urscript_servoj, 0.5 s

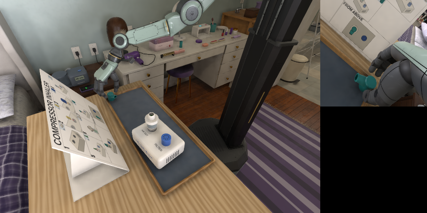R joints 1 39 37 25 -47 -43, 786 66 55, -1 0 -100, 87 49 0, 45, tips 19 24 148, 31 88 150, 8 88 149, -13 49 80. Torso joints 840. Camera 659 808 574, -14 -74 -66, -98 19 0
servoj([0.0195, 0.6869, 0.6497, 0.4342, -0.8138, -0.7449])
rq_move(156)
set_thumb([0.019, 0.024, 0.148])
set_index([0.031, 0.088, 0.150])
set_middle([0.008, 0.088, 0.149])
set_ring([-0.013, 0.049, 0.080])
set_torso([0.840])

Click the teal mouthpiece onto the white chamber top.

servoj([0.0194, 0.7159, 0.5467, 0.4675, -0.7436, -0.7920])
rq_move(157)
set_thumb([0.020, 0.024, 0.148])
set_ring([-0.014, 0.048, 0.080])
